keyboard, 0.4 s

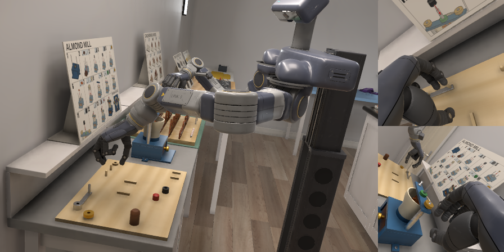R -31 332 1505, -27 85 -45, -39 -53 -75, 20, tips 15 30 124, 21 64 125, 4 64 125, -12 65 122, -28 67 109. L -173 430 971, 0 100 0, 100 0 8, 39, tips 15 -20 124, 24 -74 126, 6 -74 125, -10 -40 66, -22 -39 60. Base. Camera 549, 4 29 96, 99 -13 0

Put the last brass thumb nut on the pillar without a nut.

L> a18 f31 s92 q14
